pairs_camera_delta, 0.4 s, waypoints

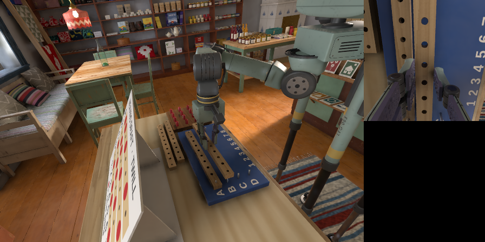R 91 65 581, 10 84 54, 96 -23 18, 25. Base. Camera 472, -11 -83 -54

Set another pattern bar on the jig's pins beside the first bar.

position x=+2 y=+3 z=+5 rotation rx=+0.2 ry=+0.1 rz=-0.2 grip=-13
